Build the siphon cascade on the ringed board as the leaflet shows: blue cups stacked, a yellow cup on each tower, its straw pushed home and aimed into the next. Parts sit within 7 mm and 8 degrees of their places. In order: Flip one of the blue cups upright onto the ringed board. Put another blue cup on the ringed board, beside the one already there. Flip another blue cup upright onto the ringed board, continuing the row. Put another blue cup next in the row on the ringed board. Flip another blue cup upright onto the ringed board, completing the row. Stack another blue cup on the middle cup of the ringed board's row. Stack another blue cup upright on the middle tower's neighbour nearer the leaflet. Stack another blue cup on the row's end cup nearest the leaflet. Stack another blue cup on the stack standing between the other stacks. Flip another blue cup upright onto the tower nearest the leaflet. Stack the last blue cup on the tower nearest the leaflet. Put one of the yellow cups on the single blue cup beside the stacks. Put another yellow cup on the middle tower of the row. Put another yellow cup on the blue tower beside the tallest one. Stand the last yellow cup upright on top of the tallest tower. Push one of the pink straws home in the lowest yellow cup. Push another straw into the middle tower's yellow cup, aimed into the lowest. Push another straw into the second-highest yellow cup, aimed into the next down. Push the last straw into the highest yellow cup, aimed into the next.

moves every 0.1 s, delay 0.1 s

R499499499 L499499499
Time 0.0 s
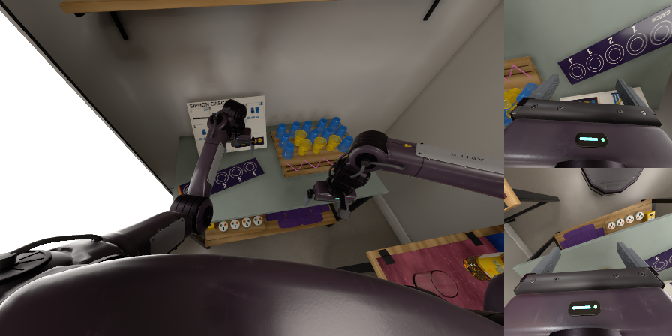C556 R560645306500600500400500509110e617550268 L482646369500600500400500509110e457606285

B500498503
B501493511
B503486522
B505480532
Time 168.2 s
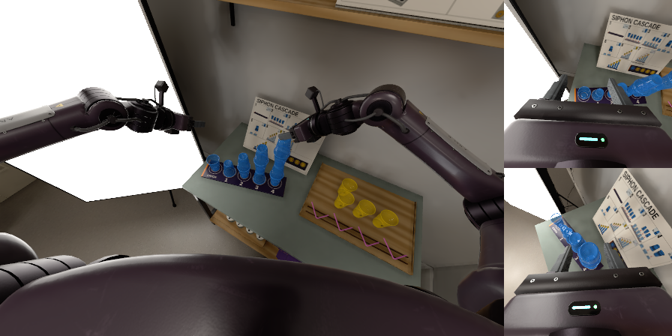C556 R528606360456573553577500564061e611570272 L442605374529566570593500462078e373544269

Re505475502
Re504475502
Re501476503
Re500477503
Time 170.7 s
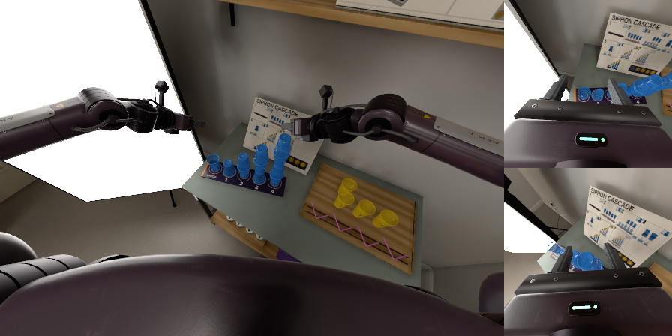C556 R532601363467563571594516529061e617553269 L442605374529566570593500462078e373543270

R516511499490513515500
R523516499486519520500
R528520499483524523500
R530522498481527526500
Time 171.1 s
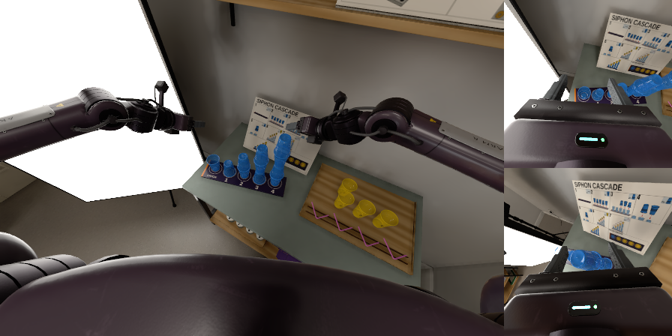C556 R540607363467567567591542502078e618555266 L442605374529566570593500462078e373543270

R531522498480528526500
R531522498480528525500
R530522497480529524500
R531522495480530523500
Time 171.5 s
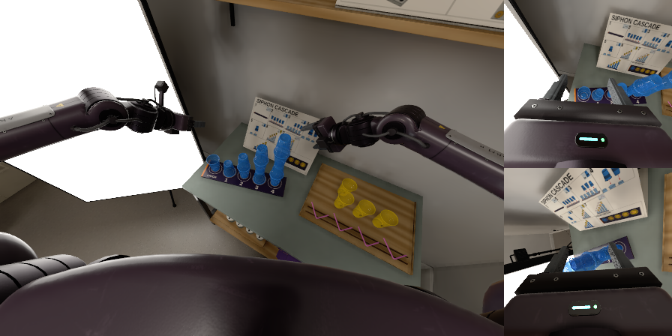C556 R553617363467573560558565451078e620559261 L442605374529566570593500462078e373543270

R532522494480531522500
R533522492480532521500e502502495
R534522489481532520500
R534521488481532519500
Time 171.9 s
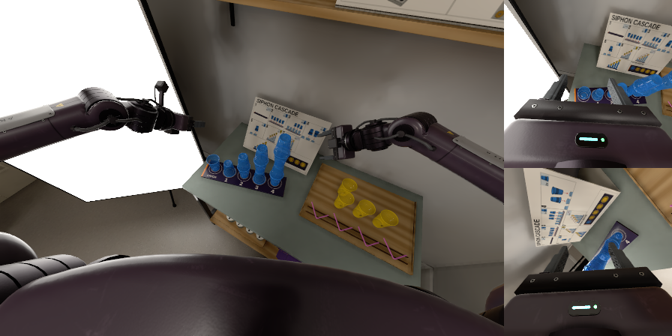C556 R567627360468580552504555417078e622561258 L442605374529566570593500462078e373543270

R534521486481532519500
R535521484481532518500
R536521482481532516500
R536521480482533515500
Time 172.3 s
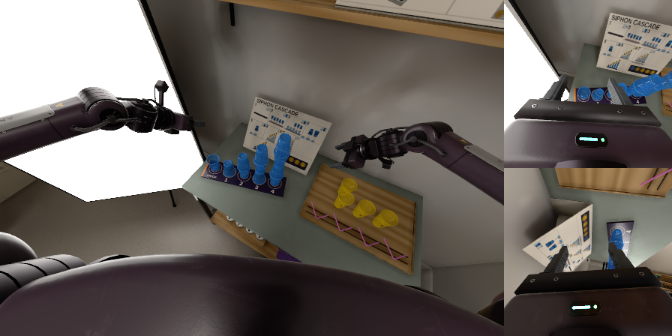C556 R583637354468584543450523417078e623562253 L442605374529566570593500462078e373543270

R535520478482534514500
R535520477482534514500
R534519477482534513500
R533519476481535512500
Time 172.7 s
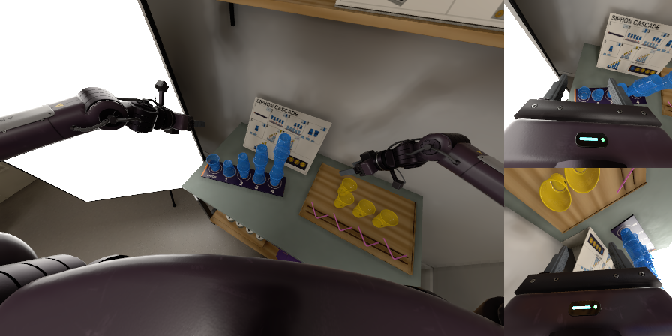C556 R599646345470589535413489452078e624563249 L442605374529566570593500462078e373543270

R532517476482535511500
R532516475482536510500e500500499
R531515474482537510500
R530515474482537509500
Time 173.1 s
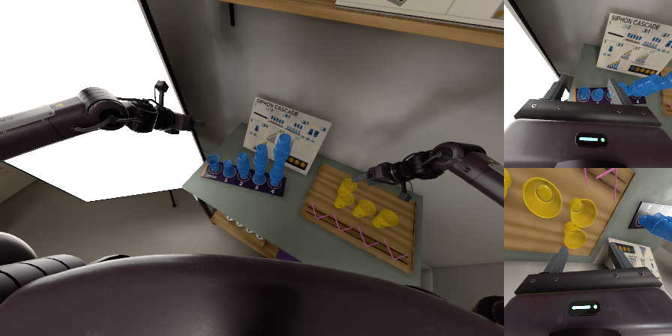C556 R613654334471592526406467510078e625564246 L442605374529566570593500462078e373543270

R529515472482537507500
R527513472482537506500
R527512472482538506500
R526513472483539505500
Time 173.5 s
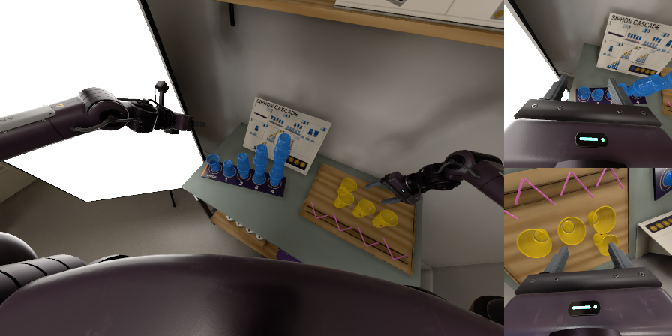C556 R626661323472595516433469568078e625565245 L442605374529566570593500462078e373543270

R526513472483539503500
R526512472483538502500
R524511474484536502500
R521511477487531501500
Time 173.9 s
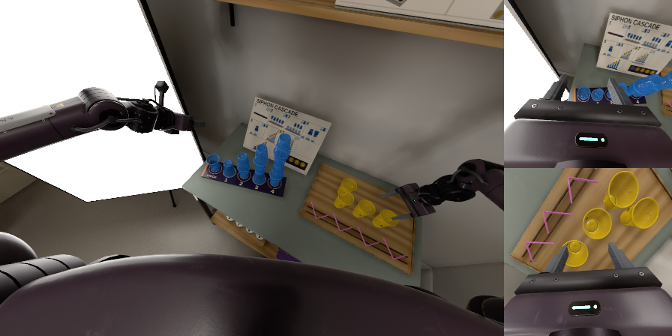C556 R638667311474596507485489598078e624568246 L442605374529566570593500462078e372543270

R513511484491520500500
R505510492496509500500
R500505497
R499501499500500499500
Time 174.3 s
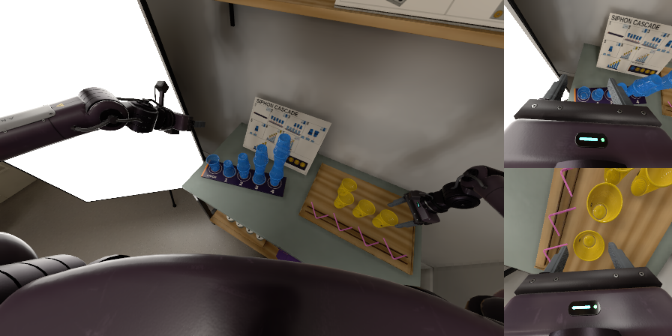C556 R643671305474597503512500599078e622571249 L442605374529566570593500462078e372543270

hold
R499498499
R499498499500500500500
R499499499
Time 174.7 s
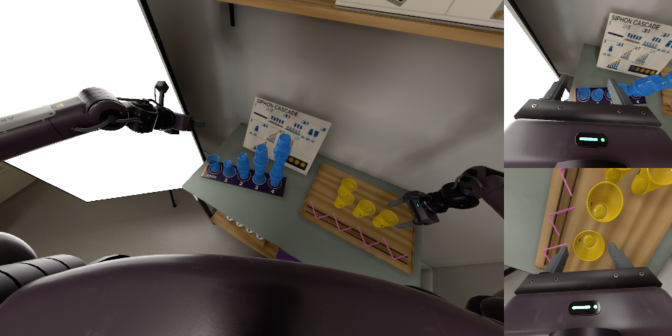C556 R643671306475597503512500599078e622571249 L442605374529566570593500462078e373543270

hold
hold
hold
R498498498
R497498498
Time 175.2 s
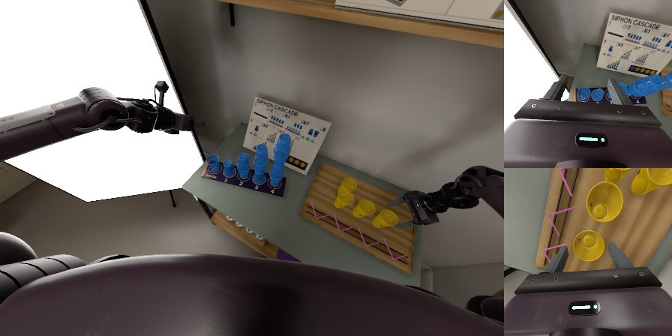C556 R643672306475597503512500599078e622572249 L442605374529566570593500462078e372543270

hold
hold
R499499500
hold
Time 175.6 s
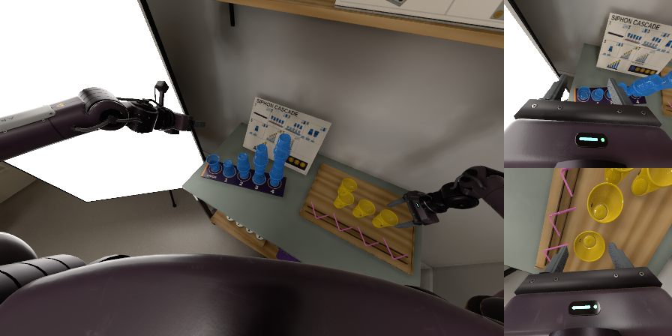C556 R643671306475597503512500599078e622571249 L442605374529566570593500462078e372543270

R498501499
R498504499
R498508499
R498512500
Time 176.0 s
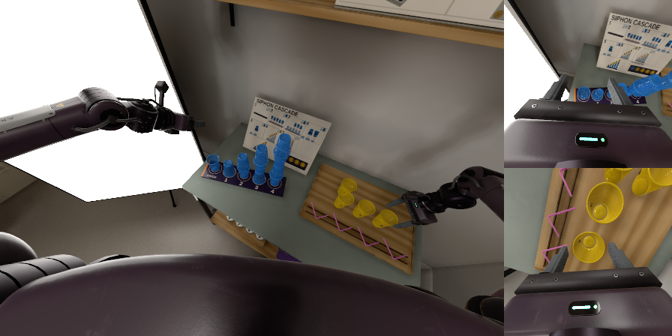C556 R642673306475597503512500599078e621572250 L442605374529566570593500462078e373543270

R498514500
R499512499
R499508499
R499504499
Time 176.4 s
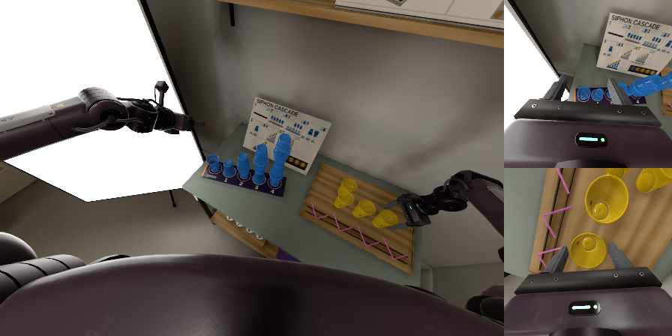C556 R642679306475597503512500599078e619575253 L442605374529566570593500462078e372543270

hold
hold
R499499498500500500497
R499499498500500500496
hold
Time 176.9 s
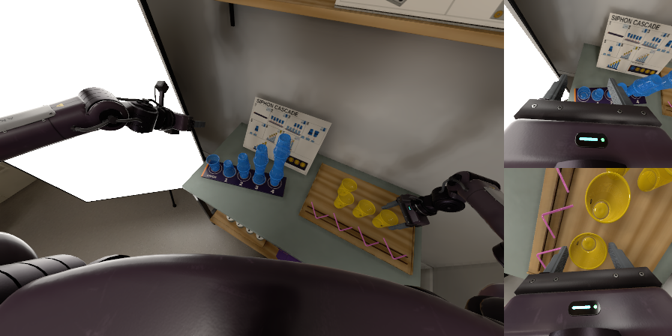C556 R642680306475597503512500599078e618576254 L442605374529566570593500462078e373543270

R499499499
R499499499500500500497
hold
R498499499501500500497
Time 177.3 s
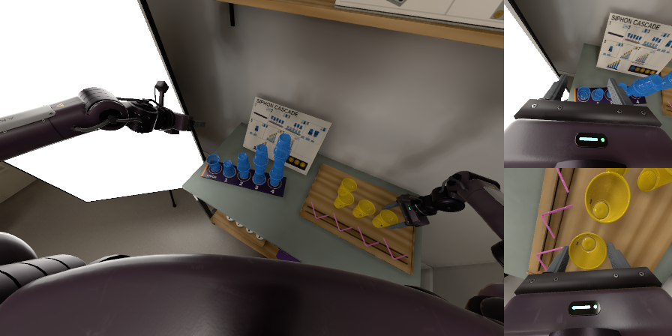C556 R642680306475597503512500599071e618576254 L442605374529566570593500462078e372543270

hold
R499499498
hold
hold
hold
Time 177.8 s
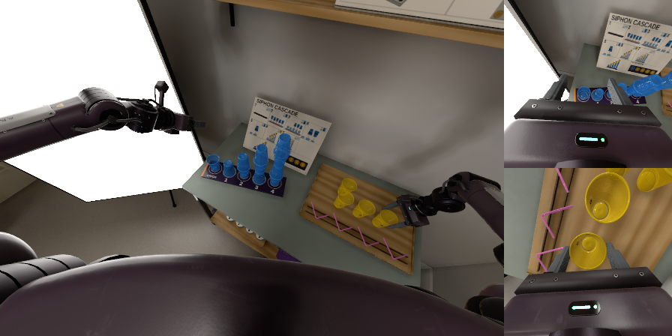C556 R642680306475597503512500599068e619576254 L442605374529566570593500462078e373543270

R499496499
R499493499e503494500
R499486499
R497479498500499500500
R494474494502493499500
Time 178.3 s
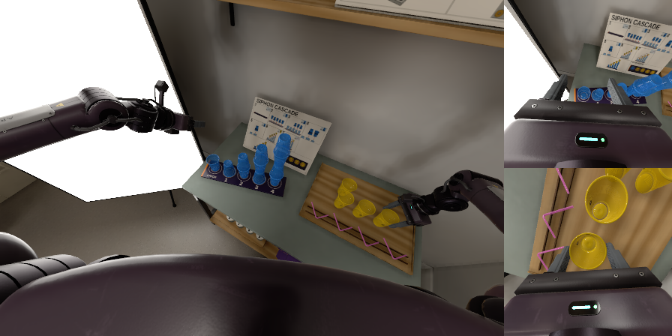C556 R642677306475597503511500599068e620573252 L442605374529566570593500462078e372543270

R490473490504485498500
R486474486506478498500
R482475484508474498500
R477476484509470498500
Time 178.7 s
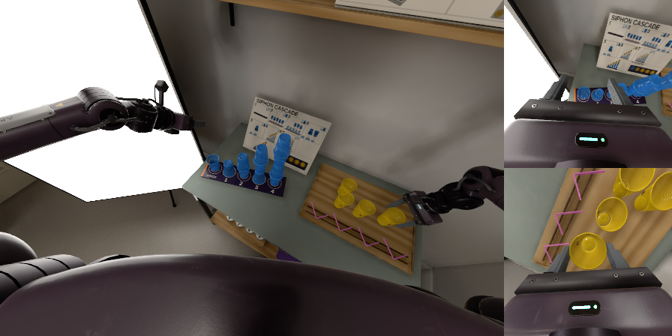C556 R639666303477597504491494599068e626565240 L442605374529566570592500462078e372543270

R472478486510467497500
R466482490510465497500
R460487494509464497500
R456491500509465496500
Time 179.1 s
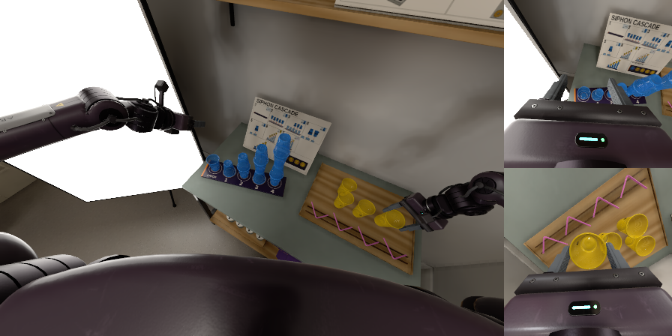C555 R627657297479597507444482581068e628553228 L442605374529566570593500462078e373543270

R453494503509465496500
R452497505509466496500
R451499507508467496500
R450500508508468496500
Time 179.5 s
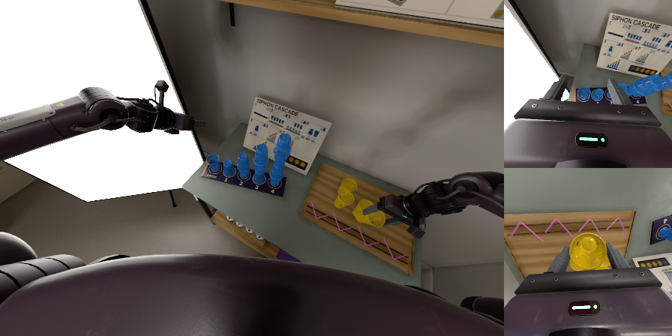C555 R607654299481598509410479538068e628551227 L442605374529566570593500462078e373543270

R451500509508468495500
R452501508508468495500
R452501508508467495500
R456501508507469494500e494521526
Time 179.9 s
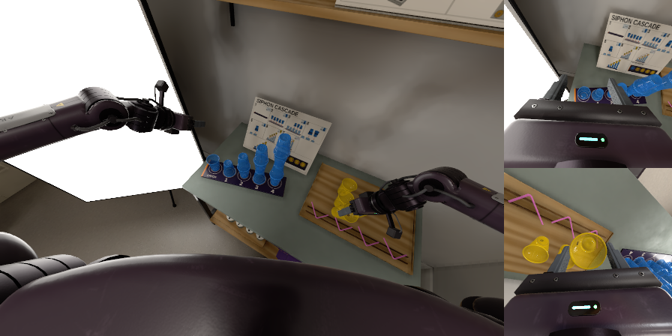C556 R586655303483598512402484487068e628558233 L442605374529566570593500462078e373543270

R463500507506472494500
R473500505505478496500
R484501501503486498500
R493500499501494499500
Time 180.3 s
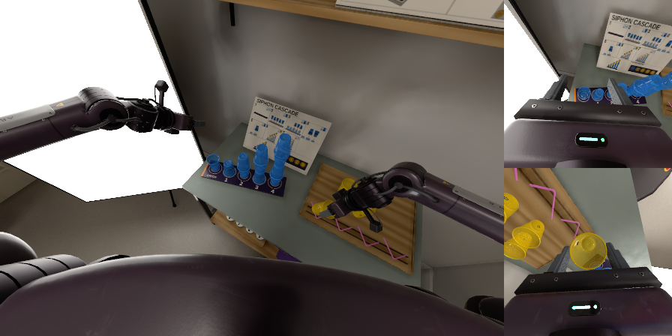C556 R569655306485598514416495447068e626566242 L442605374529566570593500462078e373543270

hold
hold
hold
hold
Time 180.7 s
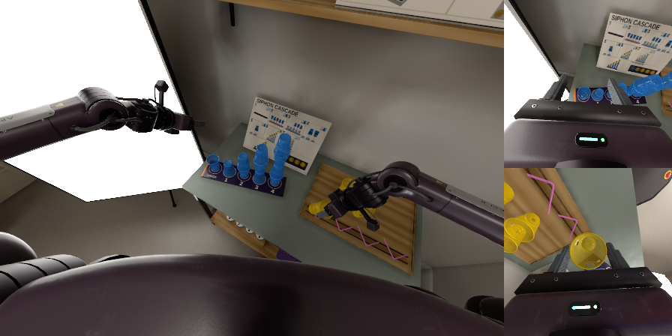C556 R567655306485598514419496442068e625567243 L442605374529566570593500462078e373543270

hold
hold
R501500499
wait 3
B502504503
B508514512
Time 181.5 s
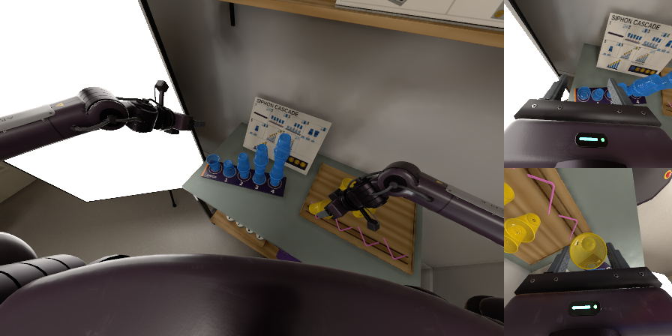C555 R568655306485598514418496442068e625566243 L442605374529566570593500462078e373543270

B515528524
B521539534
B523544538
B521542536
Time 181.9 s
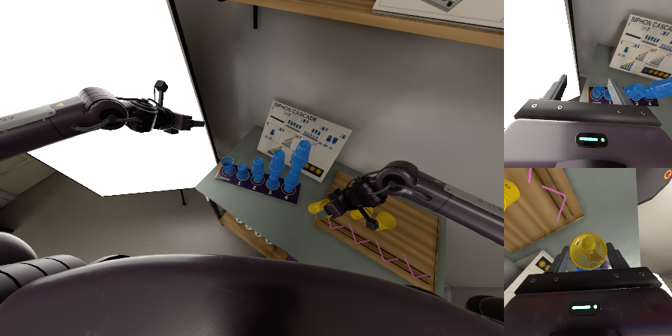C555 R566656307485598514418496442068e626567241 L441605375528566570593500462078e374543271

B516532527
B509517515
hold
hold
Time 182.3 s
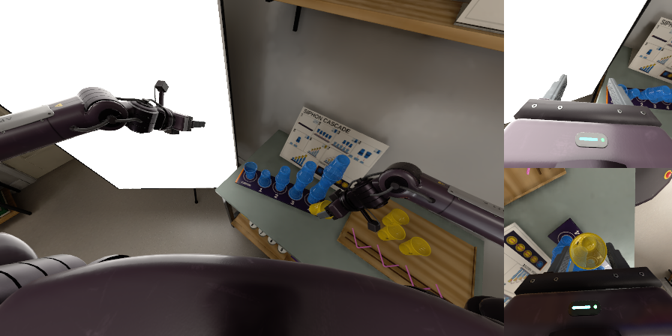C556 R570655305486598514418497442068e629566240 L444605373529566569592499462078e377543268

R504501499
hold
hold
hold
